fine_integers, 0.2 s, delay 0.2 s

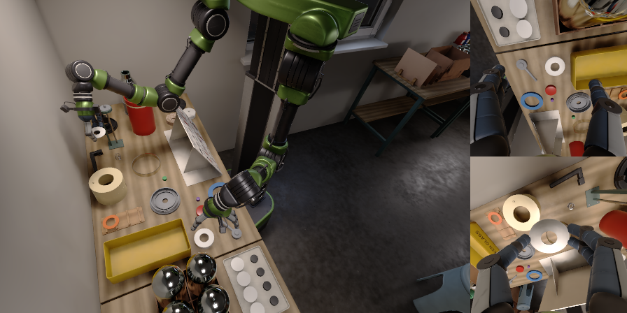R 595 -304 299, -2 -2 -100, -57 -82 3, 58, tips 0 -38 145, 12 37 147, -12 38 147. L 473 294 231, 0 0 -100, 83 -56 0, 126, tips 0 75 145, 12 -74 147, -12 -74 147. Base. Camera 766 570 1041, -52 -42 -74, -72 69 11
59531,-30356,29855,29705,-9308,-194,5772,0,-3769,14501,1151,3670,14691,-1151,3757,14667,47339,29385,23101,-27769,-14678,41,12610,0,7518,14543,1151,-7409,14653,-1152,-7409,14653,0,0,0

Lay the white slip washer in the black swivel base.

54816,-43417,33102,28324,-14007,-12,4319,0,-3370,14458,1151,3211,14659,-1151,3440,14576,47346,29350,23112,-27768,-14676,42,12610,0,7519,14542,1152,-7410,14652,-1151,-7410,14652,6,13,2
